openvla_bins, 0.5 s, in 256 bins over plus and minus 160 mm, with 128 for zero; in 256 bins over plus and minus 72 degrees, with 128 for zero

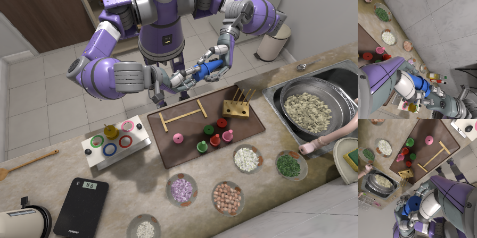R 51 -141 576, 87 -45 20, -5 33 94, 42, tips 17 17 125, 24 73 125, 6 73 125, -10 44 55. L 80 -157 581, -85 50 -16, -43 -84 -32, 32, tips 17 -23 124, 24 -70 125, 5 -70 125, -10 -43 56. Base. Camera 855, -2 -44 -90

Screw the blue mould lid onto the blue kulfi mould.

127 128 128 125 130 127 128 126 101 134 130 141 131 128 142 132 128 128 129 128 128 128 135 124 130 44 127 128 128 128 128 128 128 128 128 128 128 128 128 128 128
